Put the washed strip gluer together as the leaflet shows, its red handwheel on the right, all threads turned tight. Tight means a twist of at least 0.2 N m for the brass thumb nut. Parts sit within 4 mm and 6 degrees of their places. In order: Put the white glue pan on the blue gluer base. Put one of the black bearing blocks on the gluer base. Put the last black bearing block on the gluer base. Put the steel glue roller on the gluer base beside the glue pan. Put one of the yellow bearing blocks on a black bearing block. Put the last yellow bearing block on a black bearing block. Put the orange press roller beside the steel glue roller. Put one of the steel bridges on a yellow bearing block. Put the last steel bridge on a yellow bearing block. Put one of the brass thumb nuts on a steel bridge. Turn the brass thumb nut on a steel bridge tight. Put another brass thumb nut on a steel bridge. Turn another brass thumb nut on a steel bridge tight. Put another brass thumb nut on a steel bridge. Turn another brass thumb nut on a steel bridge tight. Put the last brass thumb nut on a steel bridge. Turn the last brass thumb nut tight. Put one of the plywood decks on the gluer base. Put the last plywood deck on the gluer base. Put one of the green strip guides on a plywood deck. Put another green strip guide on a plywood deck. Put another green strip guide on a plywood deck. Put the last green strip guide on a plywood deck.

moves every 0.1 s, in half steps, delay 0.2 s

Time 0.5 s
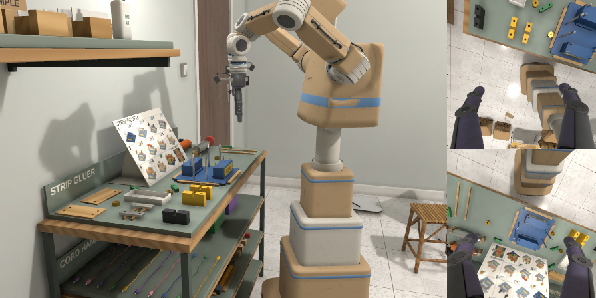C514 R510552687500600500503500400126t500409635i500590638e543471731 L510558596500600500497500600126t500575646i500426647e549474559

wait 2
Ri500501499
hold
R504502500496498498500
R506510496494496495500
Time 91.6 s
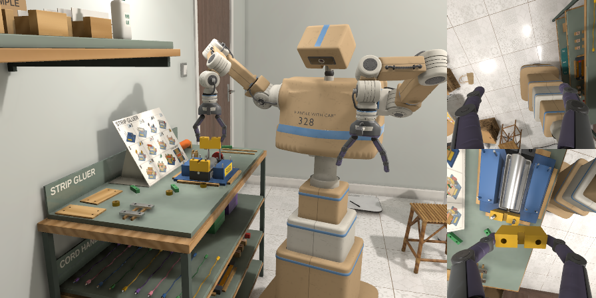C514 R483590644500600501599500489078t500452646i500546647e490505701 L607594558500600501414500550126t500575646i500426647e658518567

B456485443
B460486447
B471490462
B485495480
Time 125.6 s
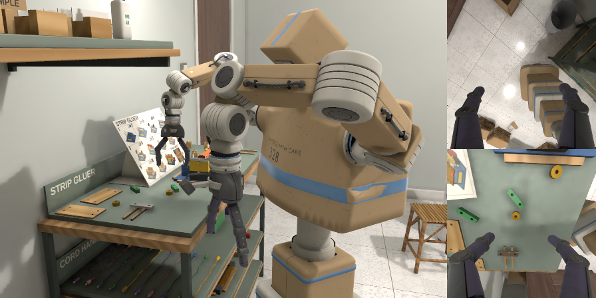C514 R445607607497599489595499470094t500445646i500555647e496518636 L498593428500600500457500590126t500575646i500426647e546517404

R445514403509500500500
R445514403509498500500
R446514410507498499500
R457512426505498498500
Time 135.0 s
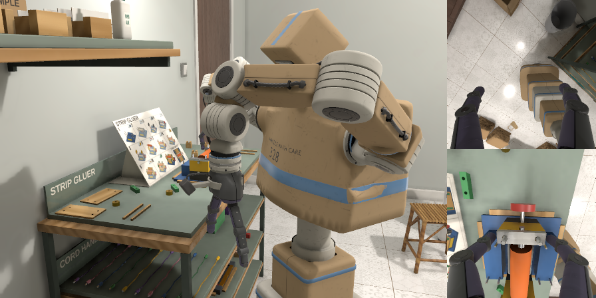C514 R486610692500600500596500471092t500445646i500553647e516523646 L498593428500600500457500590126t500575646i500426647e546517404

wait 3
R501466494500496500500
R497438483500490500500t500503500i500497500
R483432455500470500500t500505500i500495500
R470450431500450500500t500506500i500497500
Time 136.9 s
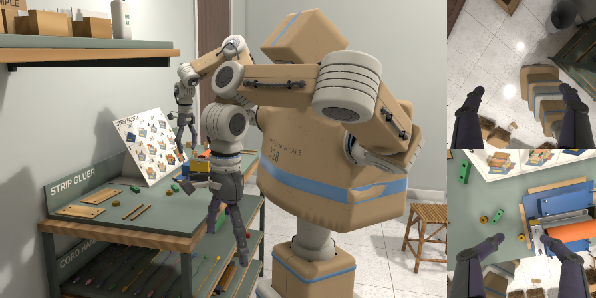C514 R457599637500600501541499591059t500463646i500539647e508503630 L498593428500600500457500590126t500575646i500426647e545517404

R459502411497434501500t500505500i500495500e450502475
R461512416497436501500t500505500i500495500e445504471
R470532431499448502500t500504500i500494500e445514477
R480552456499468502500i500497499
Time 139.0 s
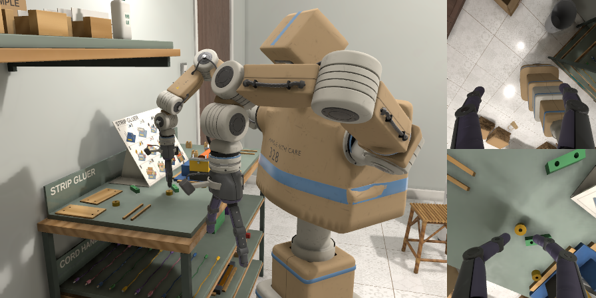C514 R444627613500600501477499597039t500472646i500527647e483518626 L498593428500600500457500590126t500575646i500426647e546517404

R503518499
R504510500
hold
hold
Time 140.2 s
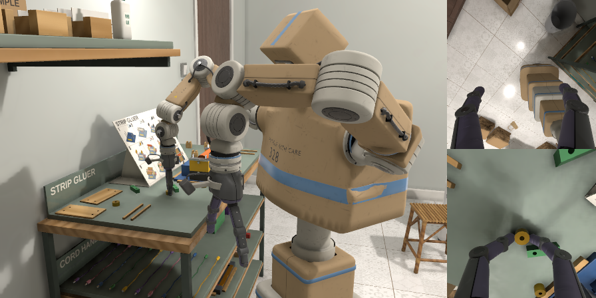C514 R444633613500600501477499597021t500482646i500519646e481522627 L498593428500600500457500590126t500575646i500426647e546517404

Rt500520491i500471486
hold
hold
R502468501
R503436499
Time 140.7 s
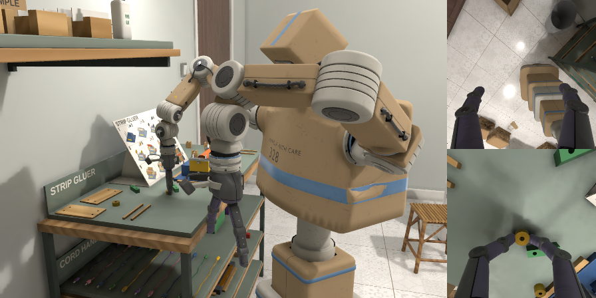C514 R444633613500600501477499597019t500483645i500518646e481522627 L498593428500600500457500590126t500575646i500426647e546517404

R501406498
R504392500
R509388509500502500500
R516394523501506498500
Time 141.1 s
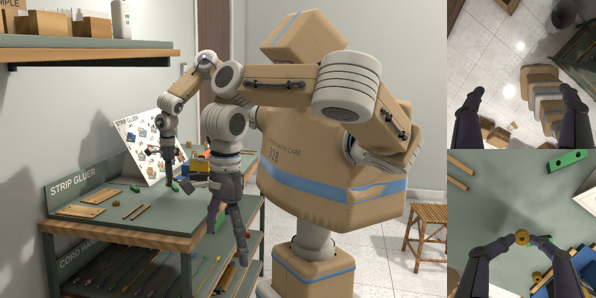C514 R444619613499600500477499597019t500483645i500518646e489511626 L498593428500600500457500590126t500575646i500426647e546517404

R532424552501514498500
R548454579500522500500
R558476594500528500500
R563486599501530498500
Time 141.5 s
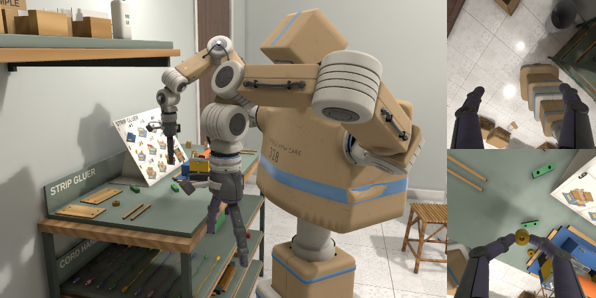C514 R449601620499600500484499599019t500483645i500518646e502503627 L498593428500600500457500590126t500575646i500426647e545517404

R560490595501528498500
R559490597503528499500
R561490598503528499500
R563490599503528499500
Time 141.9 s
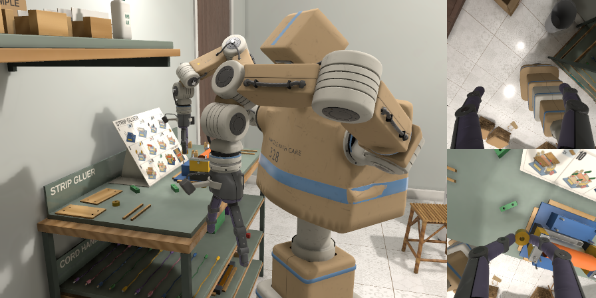C514 R462598641500600500505500600019t500483645i500518646e514503632 L498593428500600500457500590126t500575646i500426647e546517404

R563490599502528501500
R562488601502530501500
R561488598503528499500
R561490598503528499500
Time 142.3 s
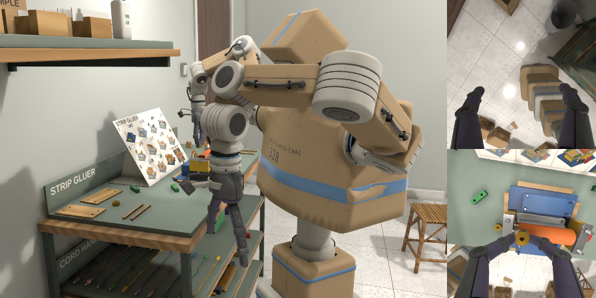C514 R474597661499600500525500597019t500483645i500518646e522504634 L498593428500600500457500590126t500575646i500426647e546517404

R559490597503528499500
R557492592503526499500
R545504571503520499500
R532516550502514501500
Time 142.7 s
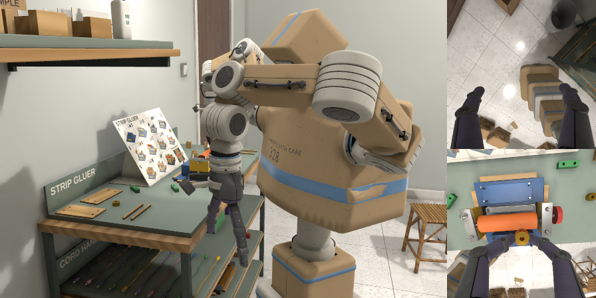C514 R487595682500600500545500590019t500483645i500518646e521508637 L498593428500600500457500590126t500575646i500426647e545517404

R517518525500508500500
R507512508
R503506499
R502504496
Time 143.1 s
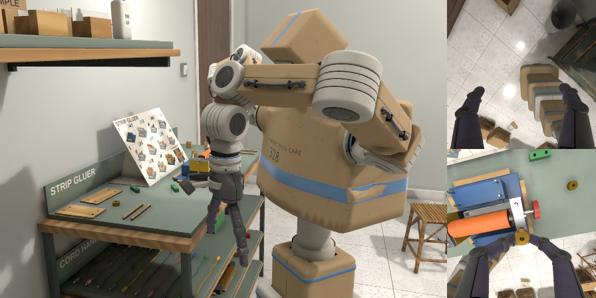C514 R493599691500600500553500585019t500483645i500518646e520512640 L498593428500600500457500590126t500575646i500426647e545517404

hold
R503498499502500501500
R503496499
hold
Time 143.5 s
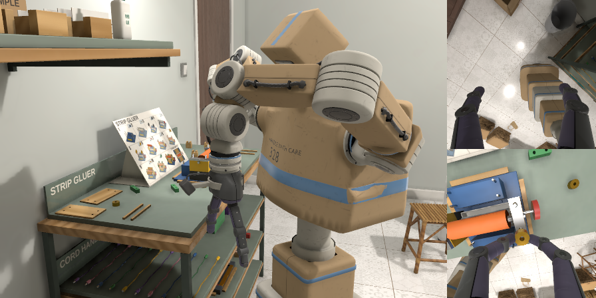C514 R493600691500600501553499585019t500483645i500518646e521512640 L498593428500600500457500590126t500575646i500426647e545517404

hold
R503502497
R503506497
R502508496
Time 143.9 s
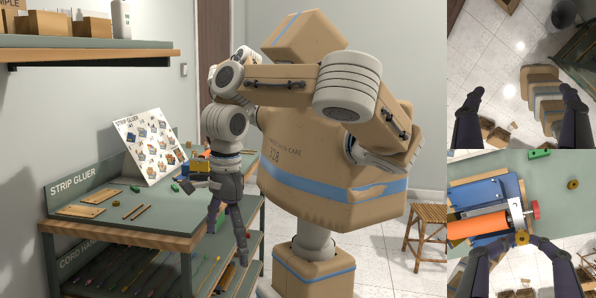C514 R493600691500600501553499585019t500483645i500518646e521512640 L498593428500600500457500590126t500575646i500426647e545517404

R503510499
R503512499
R503510499
R503504499
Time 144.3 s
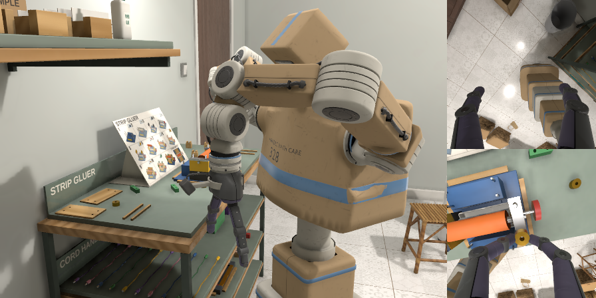C514 R493603690500600501553499585019t500483645i500518646e521514641 L498593428500600500457500590126t500575646i500426647e545517404

hold
hold
hold
R503504499t500527487i500461477
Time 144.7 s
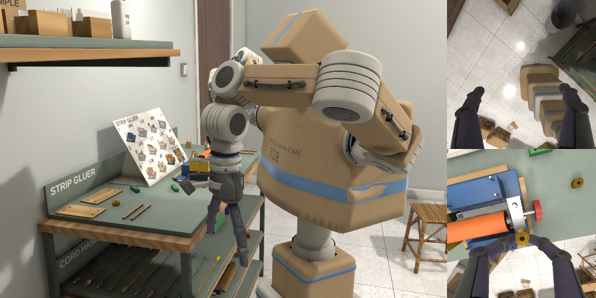C514 R493604690500600501553499585019t500483645i500518646e521514642 L498593428500600500457500590126t500575646i500426647e545517404

R503510499500508500500t500528485i500459474
R503508499500548500500i500458474
R500500500500592500500t500528485
R499496502500618500500e504528515
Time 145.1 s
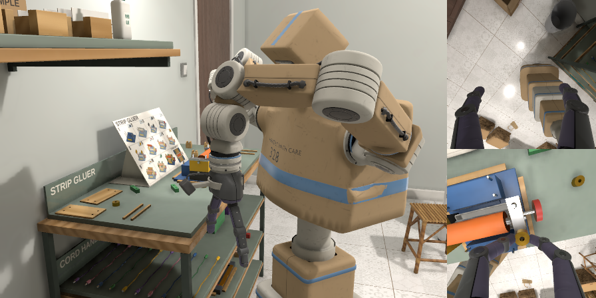C514 R493606690500600501563499577018t500483645i500518645e522516643 L498593428500600500457500590126t500575646i500426647e545517404

R501496503500622500500
R501496503500620500500
R501496503501624498500
R502496501501622498500e493514506
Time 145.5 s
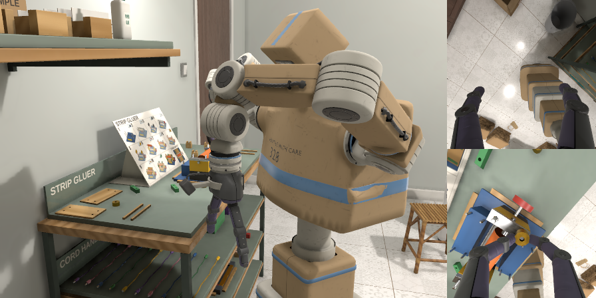C514 R492606690501600500600499503018t500483645i500518645e523521645 L498593428500600500457500590126t500575646i500426647e545517404

R504496502503624499500e495506502
R504496502502622501500e497504503
R504496502500622500500e495504502
R505496502500622500500e493502501
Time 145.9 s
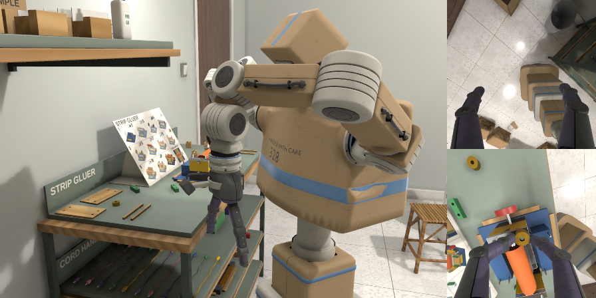C514 R492606691501600500566499425018t500483645i500518645e523523646 L498593428500600500457500590126t500575646i500426647e545517404

R506496501501624498500e496502500
R506496501500624500500e498500499
R506496501500622500500e500500500
R505496498500622500500e502500501
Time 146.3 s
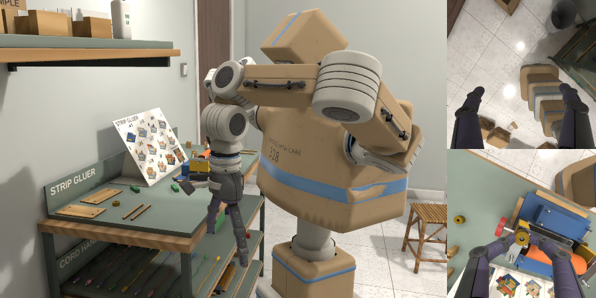C514 R492606691501600499485499401018t500483645i500518645e522523647 L498593428500600500457500590126t500575646i500426647e546517404

R505496498500622500500e504502502
R505496498500624500500e504502502
R505496498500622500500e504502502
R503496497501622498500e503500499
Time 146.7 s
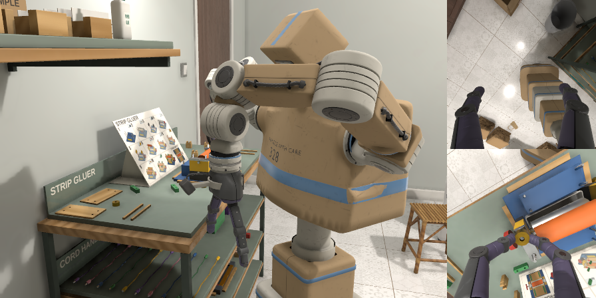C514 R493606691499600499414499449018t500483645i500518645e524523647 L498593428500600500457500590126t500575646i500426647e546517404

R504496495500622500500e504498500
R503496497500620500500e503500499
R503496497500622500500e502502501
R502496496500622500500e500502500
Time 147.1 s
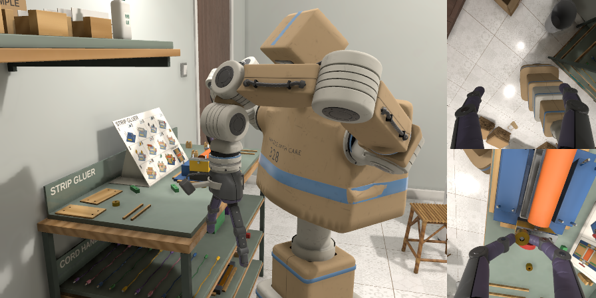C514 R493606691499600500406499533018t500483645i500518645e525523647 L498593428500600500457500590126t500575646i500426647e546517404

R502496496500624500500e500500500
R502496496500622500500e497502501
R501498498500614500500t500522490i500467483e497504503
R501496498500572500500t500508497i500488496
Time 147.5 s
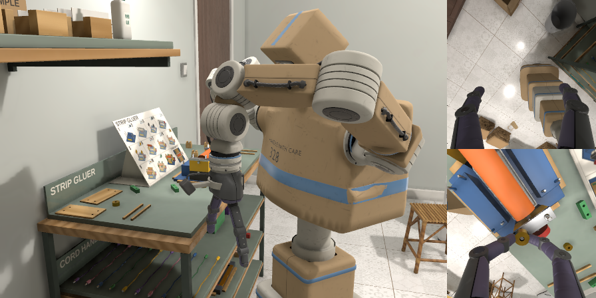C514 R493606691499600501465499594018t500483645i500518645e526523647 L498593428500600500457500590126t500575646i500426647e545517404

R501494498500522500500t500499500i500501500
R500492500500458500500t500497500i500503500
R499490502498410499500t500497500i500503500
R502490501498390499500
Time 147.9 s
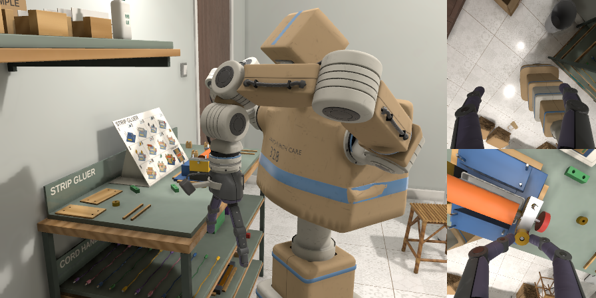C514 R493606691500600501484499599023t500480646i500520646e525523647 L498593428500600500457500590126t500575646i500426647e545517404

R504494502500384500500
R504496500499382502500t500500499
R503498499500384500500
R503498499500384500500
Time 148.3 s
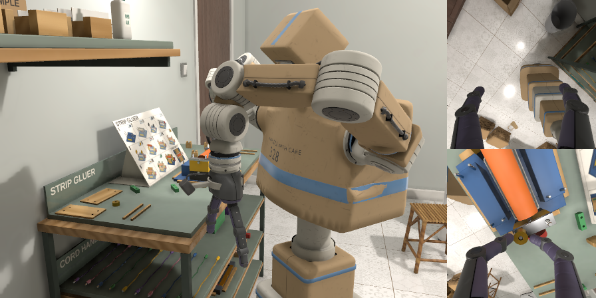C514 R493605691500600500417500556027t500478645i500522646e522518644 L498593428500600500457500590126t500575646i500426647e545517404

R503498499500382500500e483478484
R503496497499386502500
R503496497499384502500t500498501i500501500
R503496499499384502500
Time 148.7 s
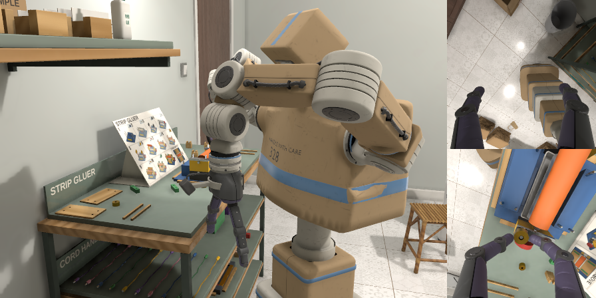C514 R493605691501600500403501476027t500478645i500522646e519514641 L498593428500600500457500590126t500575646i500426647e545517404

R503496499500384500500
R503496499500386500500i500501500
R503496499499386502500t500499500
R503498499499386502500
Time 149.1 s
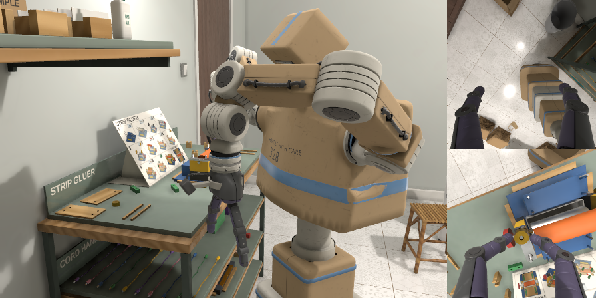C514 R493605691501600500453500411030t500477646i500523646e516511639 L498593428500600500457500590126t500575646i500426647e545517404

R503498497499386502500
R503498497499384502500
R504496500501386503500
R504496500502384501500
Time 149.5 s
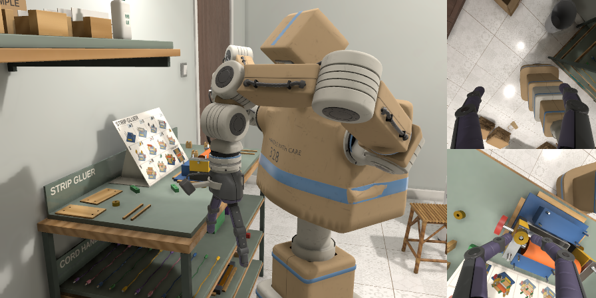C514 R493605690500600499534499406031t500476646i500523646e512510637 L498593428500600500457500590126t500575646i500426647e545517404

R503496499500386500500
R503498499500384500500
R504496502499386502500
R502496501499386502500
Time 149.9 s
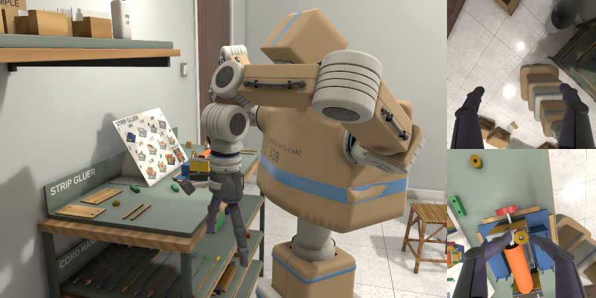C514 R493605691501600500593499463031t500476646i500523646e507510635 L498593428500600500457500590126t500575646i500426647e545517404

R503498499499384502500
R503498499499384502500
R504496500500384500500e471518500
R503496499500384500500
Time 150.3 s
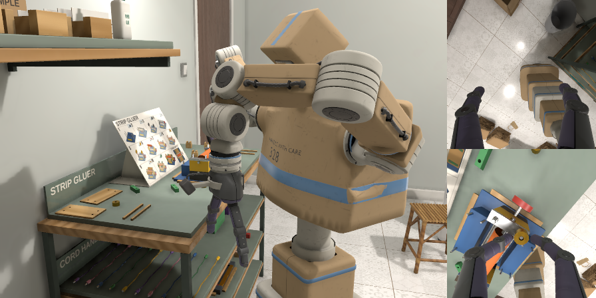C514 R493605691500600500590500544031t500476646i500523646e503511635 L498593428500600500457500590126t500575646i500426647e545517404

R503498499499392502500t500504500i500496500
R503500499499432502500
R503500499499474502500
R503498499i500497499
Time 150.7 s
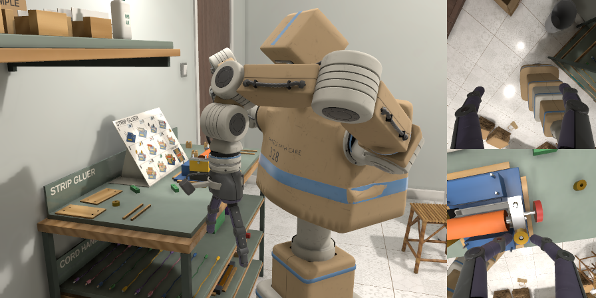C514 R493605691500600500539500592026t500478646i500521646e498515635 L498593428500600500457500590126t500575646i500426647e546517404

Rt500511496i500484494
Rt500520491i500471486
Rt500523489i500467483
R503496499500508500500t500522490i500470485
R503496499500550500500t500522490i500469484
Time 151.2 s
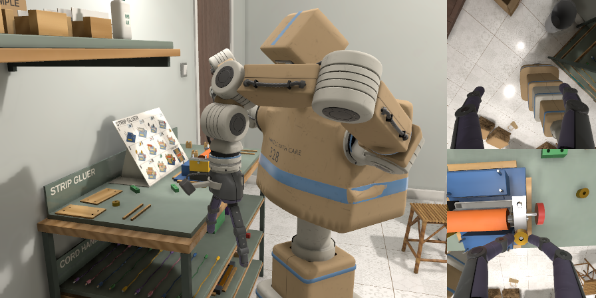C514 R493606691500600500538500593021t500480645i500518645e499515635 L498593428500600500457500590126t500575646i500426647e546517404

R503496499500594500500i500469485
R503496499500618500500t500522491
R503496499501624498500
R503496499501624498500
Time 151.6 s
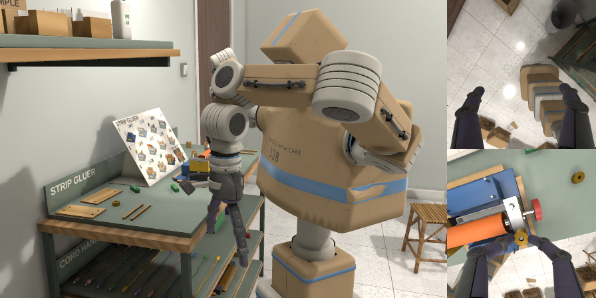C514 R493606691500600499574501567021t500481645i500518645e502513635 L498593428500600500457500590126t500575646i500426647e546517404

R503496499503624499500t500521491i500471486
R503496499502624501500t500520492i500472487
R503496499500622500500t500518492i500473488
R503496499500626500500t500518493i500474489
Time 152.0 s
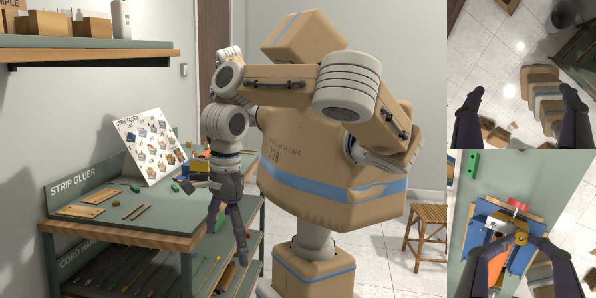C514 R493606691500600500599500484020t500481645i500518645e507510635 L498593428500600500457500590126t500575646i500426647e545517404

R503496499501624498500t500517493i500475489
R503496499501624498500
R503498499500622500500t500516494i500476490
R503498499500622500500
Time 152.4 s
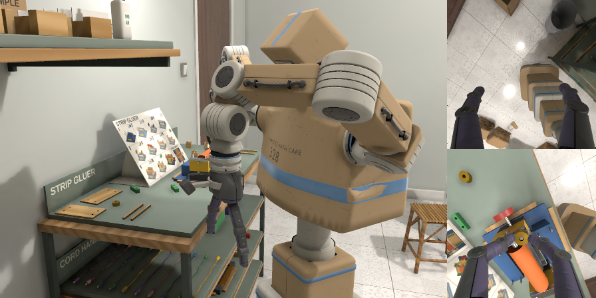C514 R493606691500600500548500413021t500481645i500518646e512510637 L498593428500600500457500590126t500575646i500426647e545517404

R503496499501624498500i500477490
R503498499501622498500
R503498499500624500500
R503498499500624500500
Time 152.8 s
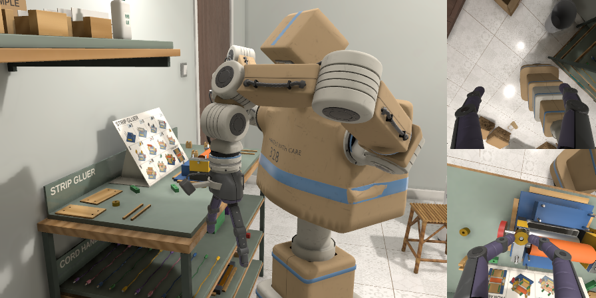C514 R493606691500600500463500407021t500481645i500518646e516511639 L498593428500600500457500590126t500575646i500426647e545517404

R502498501500624500500t500515494i500478491
R503498499501624498500t500514494i500479491
R503498499500624500500e506516511
R503498499500624500500t500514495
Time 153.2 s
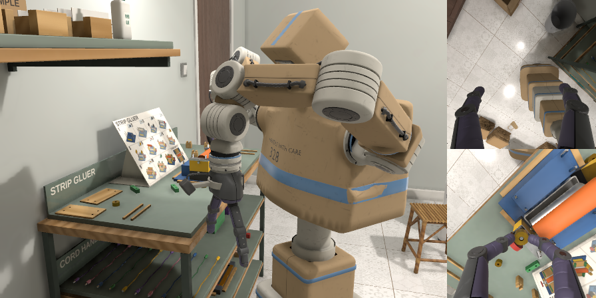C514 R493606691500600500404500470021t500481645i500518646e520515642 L498593428500600500457500590126t500575646i500426647e545517404

R503496499500614500500t500511496i500484494
R503496499500576500500t500504499i500494498
R503496499500522500500t500499500i500501500
R503494499500458500500t500497500i500503500
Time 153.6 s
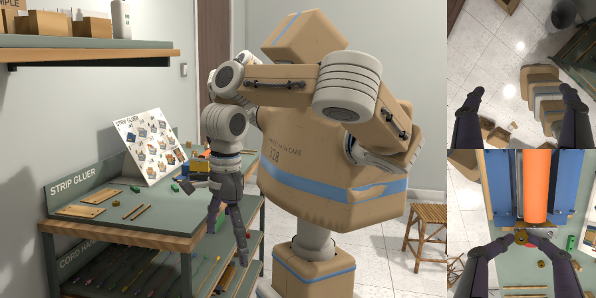C514 R493606691500600500414500551021t500480645i500518646e522518644 L498593428500600500457500590126t500575646i500426647e545517404

R503496499500410500500
R503496499500390500500
R503496499500382500500t500499500i500502500
R503496499499382502500t500499500
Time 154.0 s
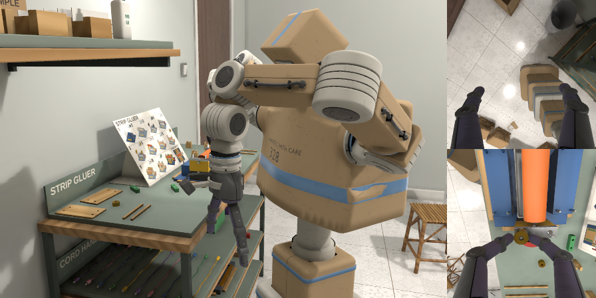C514 R493605691500600500400500507027t500477645i500521646e521516642 L498593428500600500457500590126t500575646i500426647e545517404

R503498497499386502500i500502501
R503496497500384500500t500499501
R503496499500384500500
R503496499500384500500i500501500
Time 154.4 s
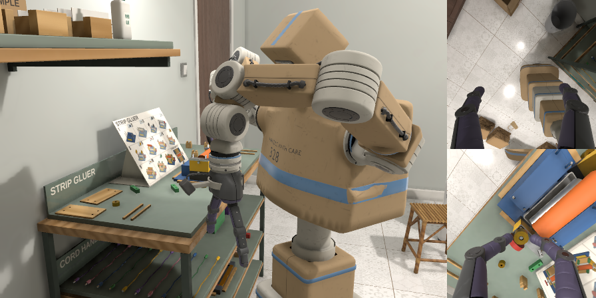C514 R493605691500600500421500439030t500477646i500523646e518512640 L498593428500600500457500590126t500575646i500426647e545517404

R503498499499384502500
R504496500499384502500
R504496500499382502500
R503498499499384502500
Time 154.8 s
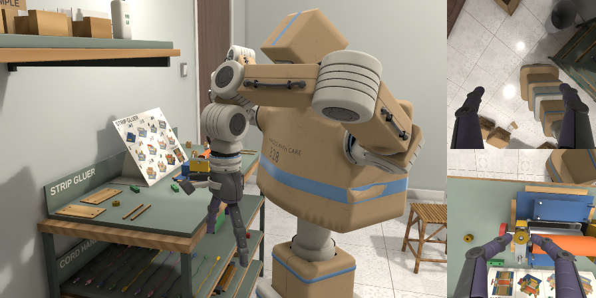C514 R493605691500600500493500400032t500476646i500524647e514510638 L498593428500600500457500590126t500575646i500426647e545517404

R503498499499384502500
R503496499502384501500
R504496500502384501500
R503496499499384502500
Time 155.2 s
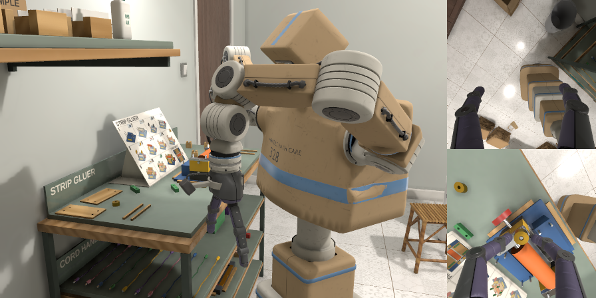C514 R493605691500600499570499428032t500476646i500524647e509510636 L498593428500600500457500590126t500575646i500426647e545517404

R503498499499384502500
R504498500499384502500e471512496
R504498500500386500500
R503496499500384500500
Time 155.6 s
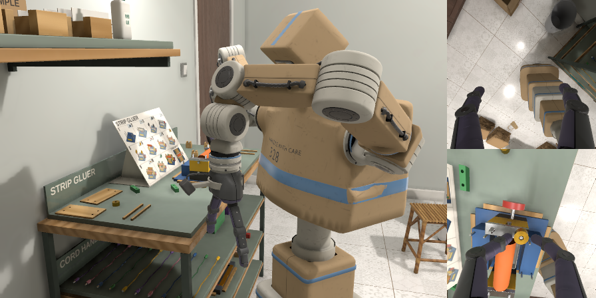C514 R493605691500600500600500504032t500476646i500524647e504511635 L498593428500600500457500590126t500575646i500426647e546517404

R502496501499384502500
R502496501499384502500
R503498499499384502500
R503498499499384502500
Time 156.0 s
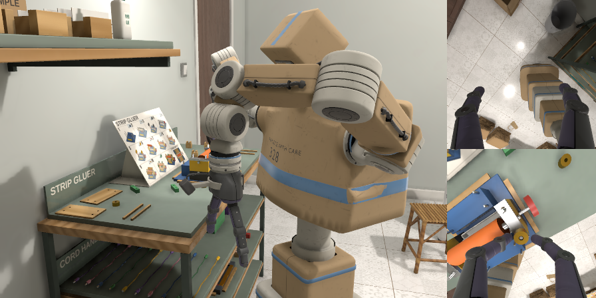C514 R493605691500600500564500577032t500476646i500524647e499514635 L498593428500600500457500590126t500575646i500426647e546517404

R503498499498384499500
R503496499500384500500
R503496499499392502500t500505500i500495500
R503498499499430502500
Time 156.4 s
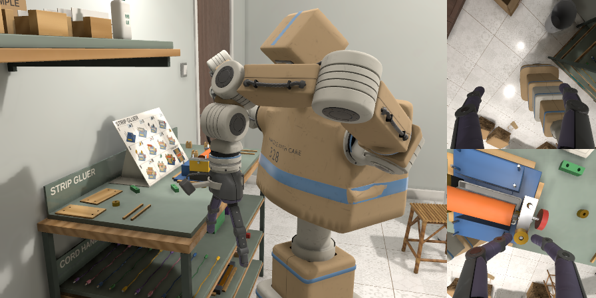C514 R493605691501600500486500599032t500476646i500524647e495518636 L498593428500600500457500590126t500575646i500426647e546517404

hold
R503500499500496500500t500504499i500496499
Rt500501499i500498500
Rt500501499i500499500
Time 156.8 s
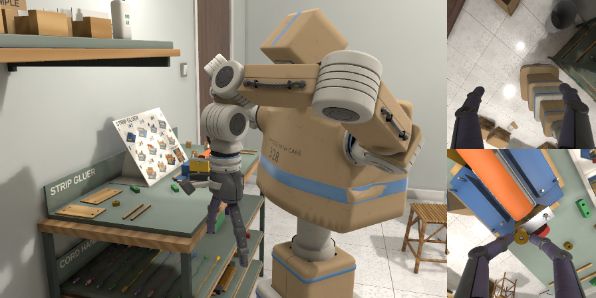C514 R493606691500600500447500585023t500480647i500520646e495520636 L498593428500600500457500590126t500575646i500426647e546517404

hold
R503498499500508500500t500502500i500499500
R503496499500548500500t500503499i500496499
R503496499500594500500t500507498i500490497
R503498499500616500500t500510497i500486495
